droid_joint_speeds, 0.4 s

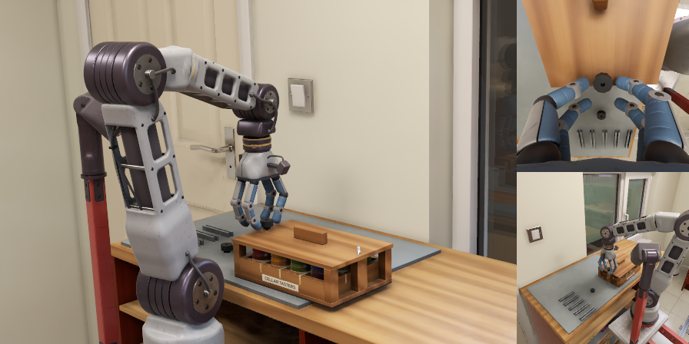R joints -19 -19 130 0 69 -168, 572 86 111, 0 0 -100, -99 -12 0, 37, tips 18 -27 146, 18 27 146, -18 26 146, -18 -26 147. Torso joints 246. Base. Camera -418 -1314 601, 56 80 -22, 81 -58 -5

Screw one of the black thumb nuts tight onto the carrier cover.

[-0.01, 0.00, 0.00, 0.00, 0.00, 0.08, 0.93, 0.000, 0.032, 0.000, 0.000, -0.016, 0.000, 0.000, -0.017, 0.000, 0.000, 0.020, 0.000, 0.000, 0.000, 0.000, 0.000]
